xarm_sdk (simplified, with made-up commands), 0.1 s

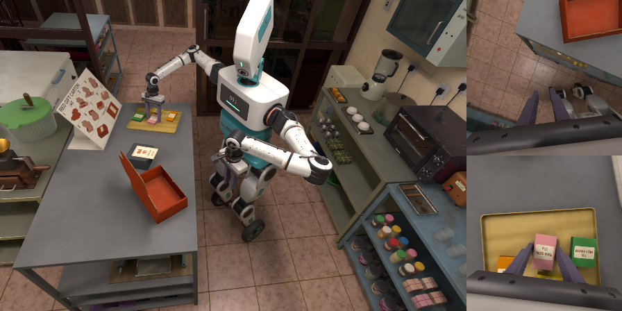R 330 -521 21, 15 10 -98, 58 -81 0, 61. L 341 250 186, 0 0 -100, 0 -100 0, 30. Base. Camera 828 751 1073, -49 -50 -71, -78 62 9
right.set_servo_cartesian([330.4, -521.3, 21.1, 179.9, -10.4, 35.4])
right.set_gripper_position(406)
left.set_servo_cartesian([340.8, 249.6, 185.6, 179.9, 0.0, -0.1])
left.set_gripper_position(200)
base.move(0.0, 0.0, 0.0)

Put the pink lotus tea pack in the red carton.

right.set_servo_cartesian([330.4, -521.3, 21.2, 179.9, -10.3, 35.4])
right.set_gripper_position(393)
left.set_servo_cartesian([340.8, 249.6, 185.5, 179.9, 0.0, -0.1])
